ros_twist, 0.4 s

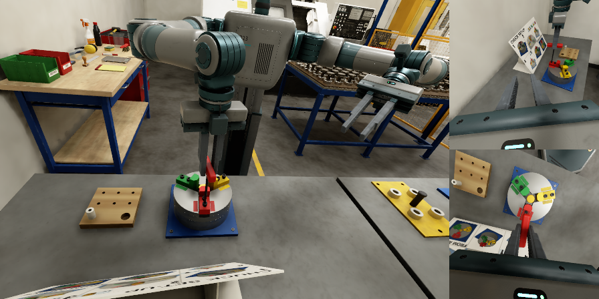R 746 -89 235, 0 0 -100, -39 92 0, 17. L 658 247 352, 61 -57 -54, -68 -73 0, 32. Base. Camera 1147 -49 567, -83 -2 -56, -10 99 12

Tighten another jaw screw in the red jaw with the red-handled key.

right_twist: {linear: {x: -0.001, y: -0.001, z: -0.019}, angular: {x: 0.02, y: 0.00, z: -0.06}}
right_gripper: {position: 0.000}
left_twist: {linear: {x: 0.000, y: 0.000, z: 0.000}, angular: {x: 0.00, y: 0.00, z: 0.00}}
left_gripper: {position: 0.032}
cmd_vel: {linear: {x: 0.000, y: 0.000}, angular: {z: 0.000}}
